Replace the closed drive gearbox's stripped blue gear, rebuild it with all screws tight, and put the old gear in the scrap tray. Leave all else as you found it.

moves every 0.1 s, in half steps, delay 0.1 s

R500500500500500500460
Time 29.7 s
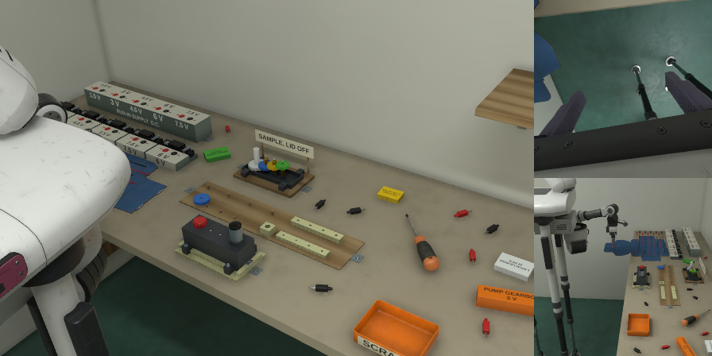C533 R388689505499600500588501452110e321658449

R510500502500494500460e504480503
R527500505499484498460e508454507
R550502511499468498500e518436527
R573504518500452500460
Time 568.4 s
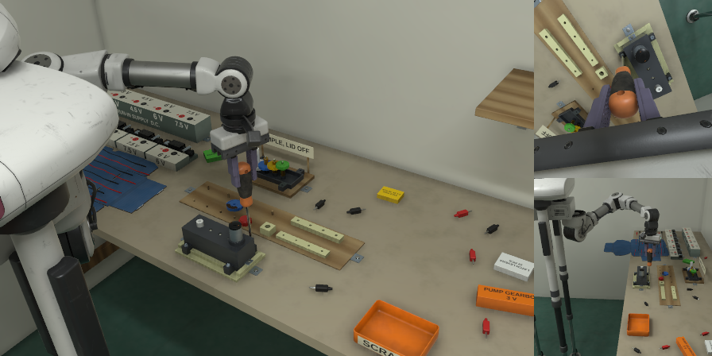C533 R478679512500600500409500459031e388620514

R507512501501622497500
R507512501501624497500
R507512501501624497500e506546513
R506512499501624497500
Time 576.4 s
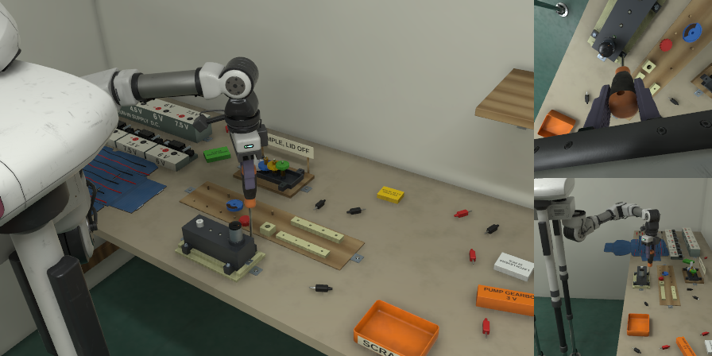C533 R480680511499600500501500600031e391633518

R500510496498626496500
R497510495498624496500e493504499
R496510495498624496500e492496497
R496510497499626498500e494514501
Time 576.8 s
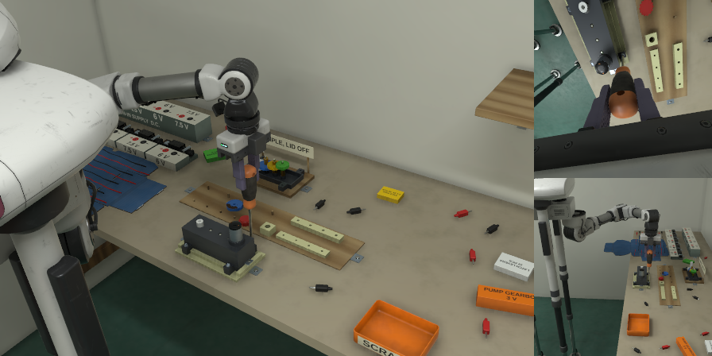C533 R480680510499600500572501570031e391635519

R496510497499626498500e494514501
R496510500499624498500e492494497
R494510501499624498500e490500498
R495510503499626498500
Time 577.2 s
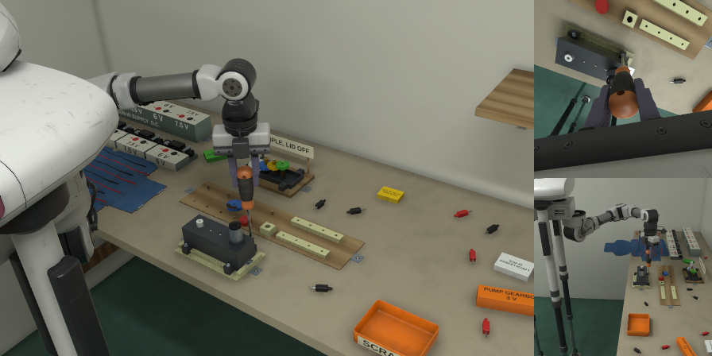C533 R479680509499600500599501488031e390635518

R495510503499626498500e493508499
R497508504499624498500e492494497
R497508504500616500500e493498499
R499508503500576500500
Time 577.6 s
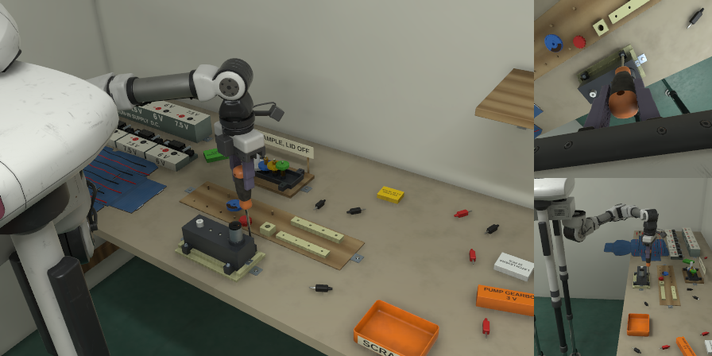C533 R478680510500600500553500415031e388635518

R499506503500530500500
hold
hold
R502494499500450500500
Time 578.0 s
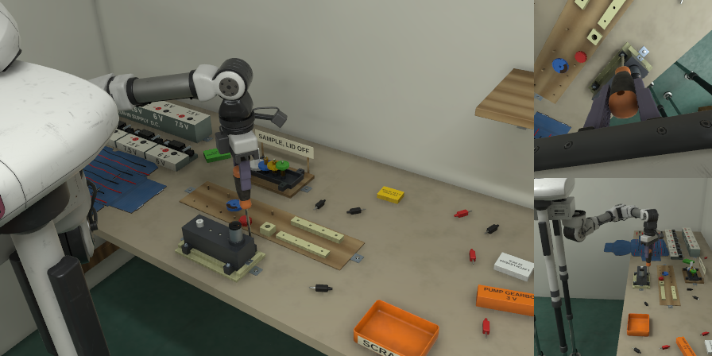C533 R478680510500600500532500405031e388636518

R503484496501402502500
R505486496499380503500
R505496496498378501500
R505502497500376500500
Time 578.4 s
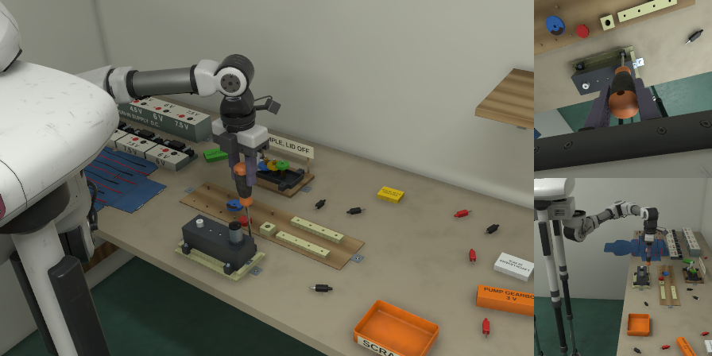C533 R479678510499600500590500456031e389629517

R505502497501376502500
R506500499498376501500
R507498501500376500500
R504500503501376502500
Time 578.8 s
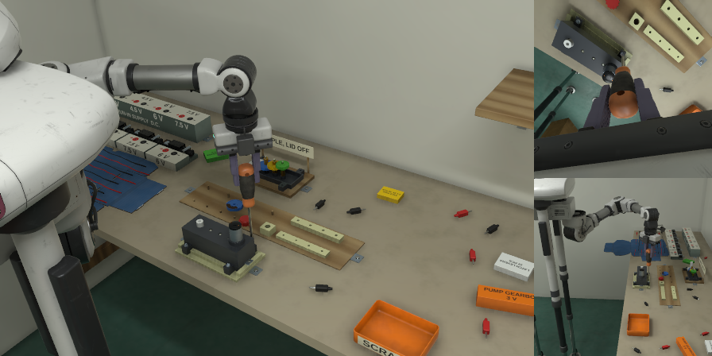C533 R480678509500600499595500532031e389624516

R504500505501378502500
R504500505500378500500e500488496
R503500505500376500500e499496498
R501500506498376501500e500500500
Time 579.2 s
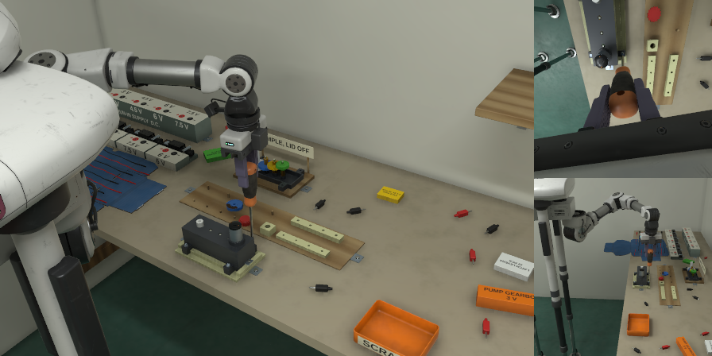C533 R481678510500600500534500594031e390617514

R499498507500376500500e498504501
R498500505501376502500
R498500505501378502500e498504501
R495498504499378503500
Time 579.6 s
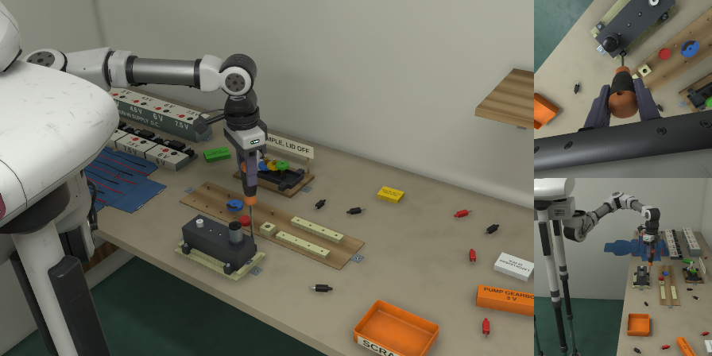C533 R480678512500600500447500585031e389617514

R495500503498376501500e496510502
R495500503501376502500e493500499
R494500501501378502500e496504500
R496500500501376502500e495498498
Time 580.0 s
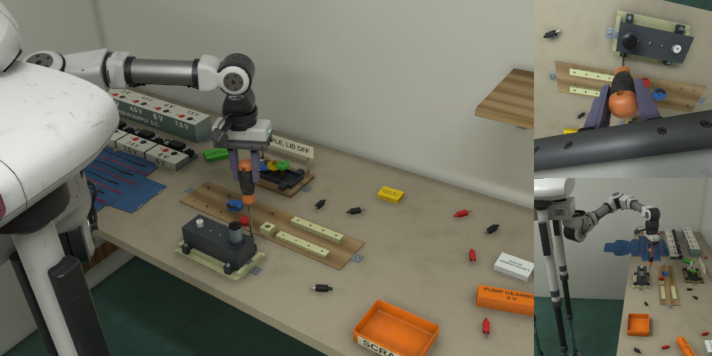C533 R479678512500600500401500512031e388618514

R495502498500376500500e495498498
R495504498498376501500e496504500
R495506498499394503500
R499512498501476502500e502510504
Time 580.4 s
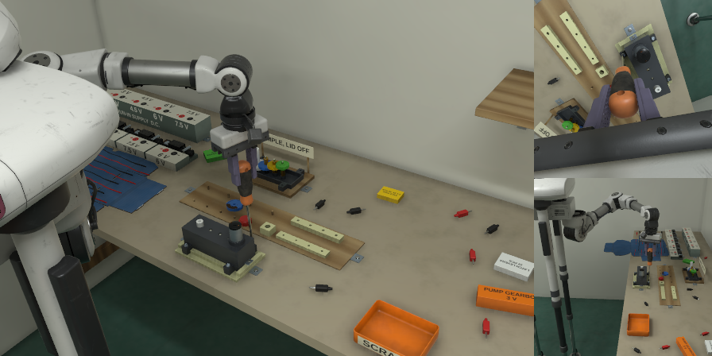C533 R478679512500600500428500431031e387618514

R503514501502566499500
R504510505499614498500
R506510504499624498500
R507510501501624497500e504522507
